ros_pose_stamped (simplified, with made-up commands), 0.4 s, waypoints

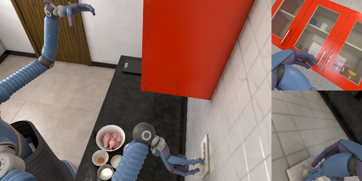R 646 -833 1395, 66 -75 4, -31 -32 -89, 18, tips 16 17 145, 15 64 142, 6 36 79, -9 32 71. L 699 68 1592, -6 -99 -10, -95 9 -30, 116, tips 15 27 139, 23 -111 142, 6 -111 142, -11 -111 137. Camera 278 -916 2176, 41 51 -76, 77 -63 0
right_pose: {position: {x: 0.6458, y: -0.8330, z: 1.3945}, orientation: {x: -0.385, y: 0.575, z: -0.716, w: 0.090}}
right_gripper: {position: 0.0184}
right_thumb: {thumb_x: 0.0164, thumb_y: 0.0167, thumb_z: 0.1446}
right_index: {index_x: 0.0153, index_y: 0.0643, index_z: 0.1424}
right_middle: {middle_x: 0.0060, middle_y: 0.0358, middle_z: 0.0787}
right_ring: {ring_x: -0.0088, ring_y: 0.0316, ring_z: 0.0709}
left_pose: {position: {x: 0.6988, y: 0.0679, z: 1.5919}, orientation: {x: 0.420, y: -0.612, z: 0.526, w: 0.414}}
left_gripper: {position: 0.1162}
left_thumb: {thumb_x: 0.0151, thumb_y: 0.0268, thumb_z: 0.1388}
left_index: {index_x: 0.0231, index_y: -0.1109, index_z: 0.1421}
left_middle: {middle_x: 0.0060, middle_y: -0.1108, middle_z: 0.1421}
left_ring: {ring_x: -0.0105, ring_y: -0.1115, ring_z: 0.1375}

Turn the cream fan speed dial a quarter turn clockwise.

right_pose: {position: {x: 0.6498, y: -0.8371, z: 1.3948}, orientation: {x: -0.386, y: 0.574, z: -0.717, w: 0.090}}
right_gripper: {position: 0.0170}
right_thumb: {thumb_x: 0.0151, thumb_y: 0.0180, thumb_z: 0.1445}
right_index: {index_x: 0.0153, index_y: 0.0645, index_z: 0.1427}
right_middle: {middle_x: 0.0061, middle_y: 0.0348, middle_z: 0.0796}
right_ring: {ring_x: -0.0088, ring_y: 0.0316, ring_z: 0.0710}
left_pose: {position: {x: 0.6989, y: 0.0680, z: 1.5918}, orientation: {x: 0.420, y: -0.612, z: 0.526, w: 0.414}}
